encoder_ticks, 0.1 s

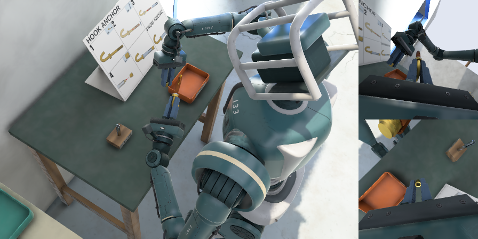R joints 56 43 -65 96 -93 81 -103, 442 -135 919, -13 39 -91, 53 81 27, 14. L joints 1 26 -41 107 141 -32 86, 351 -41 988, 29 -91 28, -91 -17 38, 9. Torso joints 456. Base. Camera 7 586 2043, 24 -46 -85, -84 -53 6
2684,2536,1304,3145,994,2966,875,14,2059,2341,1581,3267,3656,1678,3030,9,456,0,0,2048

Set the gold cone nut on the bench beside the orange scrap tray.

2720,2457,1225,3115,842,3005,1087,0,2059,2341,1581,3267,3656,1677,3030,0,456,0,0,2048
